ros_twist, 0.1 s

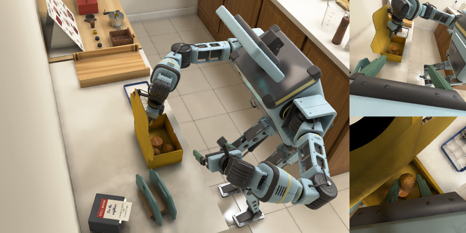R 638 -52 114, 23 -11 -97, -44 -90 0, 43. L 507 293 286, 1 -87 -50, -100 0 -1, 110. Base. Camera 962 981 1283, -28 -63 -72, -94 34 6

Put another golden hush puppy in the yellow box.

right_twist: {linear: {x: 0.000, y: 0.001, z: -0.160}, angular: {x: 0.00, y: 0.00, z: 0.00}}
right_gripper: {position: 0.041}
left_twist: {linear: {x: 0.000, y: 0.000, z: 0.000}, angular: {x: 0.00, y: 0.00, z: 0.00}}
left_gripper: {position: 0.110}
cmd_vel: {linear: {x: 0.000, y: 0.000}, angular: {z: 0.00}}
